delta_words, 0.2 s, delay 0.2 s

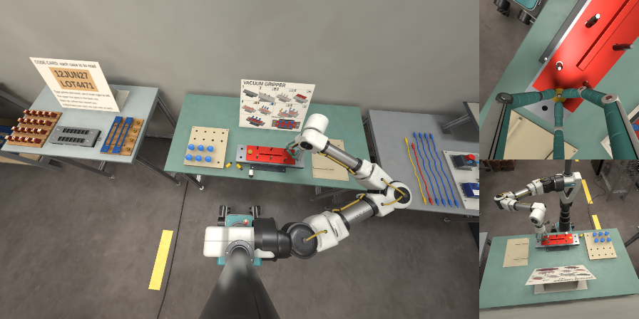R 299 836 352, 0 100 0, 0 0 100, 13, tips 0 -13 200, 11 6 200, -13 7 200. Base. Camera 956, 0 93 36, 100 1 0

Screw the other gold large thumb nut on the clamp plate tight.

R left 1 ccw 59 close 1t500500500i500500500m502500499 B500500500
